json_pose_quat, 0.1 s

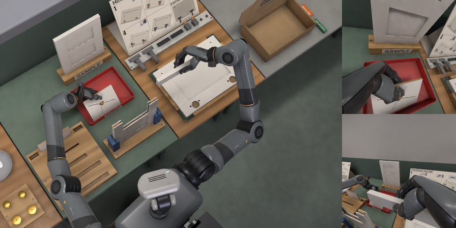R 382 -440 360, 10 61 -78, 99 -12 4, 9, tips 17 33 123, 25 59 124, 6 57 124, -13 56 120. L 606 -195 75, -54 -61 -57, -80 17 57, 0, tips 17 -38 123, 24 -55 124, 6 -53 124, -13 -52 121. Base. Camera -44 216 1929, 19 -30 -94, -70 -71 8
{"right": {"position": [0.382, -0.440, 0.360], "rotation": [0.206, -0.703, -0.630, -0.258], "gripper": 0.009, "thumb": [0.017, 0.033, 0.123], "index": [0.025, 0.059, 0.124], "middle": [0.006, 0.057, 0.124], "ring": [-0.013, 0.056, 0.120]}, "left": {"position": [0.606, -0.195, 0.075], "rotation": [0.461, 0.643, -0.612, 0.015], "gripper": 0.000, "thumb": [0.017, -0.038, 0.123], "index": [0.024, -0.055, 0.124], "middle": [0.006, -0.053, 0.124], "ring": [-0.013, -0.052, 0.121]}, "base": [0.000, 0.000, 0.000]}

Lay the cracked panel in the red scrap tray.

{"right": {"position": [0.381, -0.440, 0.360], "gripper": 0.000, "thumb": [0.021, 0.066, 0.108], "index": [0.023, 0.038, 0.114], "middle": [0.006, 0.043, 0.116], "ring": [-0.013, 0.052, 0.119]}, "left": {"position": [0.606, -0.196, 0.074], "thumb": [0.022, -0.073, 0.104], "index": [0.022, -0.034, 0.114], "middle": [0.006, -0.043, 0.119], "ring": [-0.013, -0.046, 0.118]}}
